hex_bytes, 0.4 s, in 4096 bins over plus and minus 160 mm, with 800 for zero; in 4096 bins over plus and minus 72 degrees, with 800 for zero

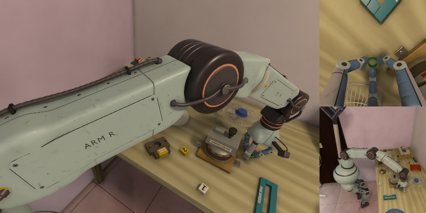R 377 512 391, 1 100 0, -94 1 34, 25, tips 0 -21 147, 17 10 148, -18 10 147. Camera 529, 5 63 78, 100 -7 0

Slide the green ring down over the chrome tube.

8008007C1800800800F1880085A7D779F7BF7CD8487D77CE
